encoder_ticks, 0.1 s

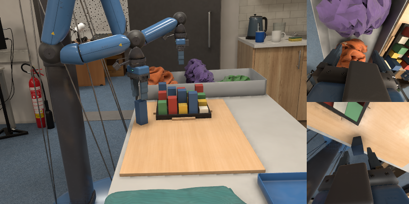R joints -9 -28 128 0 -101 -29, 261 -189 139, 0 0 -100, 61 -79 0, 55. L joints 10 6 107 0 -112 -10, 454 282 185, 0 0 -100, 0 -100 0, 94. Torso joints 815. Base. Camera 382 -1309 480, -6 95 -32, 100 4 -6
1948,1732,3508,2045,904,1718,55,2162,2111,3264,2048,769,1934,94,815,0,0,2048

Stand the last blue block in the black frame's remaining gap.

1948,1732,3491,2045,921,1719,55,2162,2111,3263,2048,769,1934,94,815,0,0,2048
